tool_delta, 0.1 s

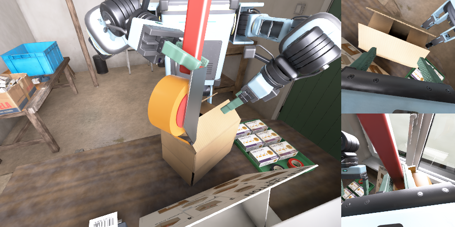R 45 97 282, 72 32 -61, -58 -20 -79, 22. L 189 265 417, -45 81 38, 65 0 76, 100. Base. Camera 586, -1 59 81, 100 2 0

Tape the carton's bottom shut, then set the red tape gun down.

R501499500500500499479 L500501500500500500500 B480532457
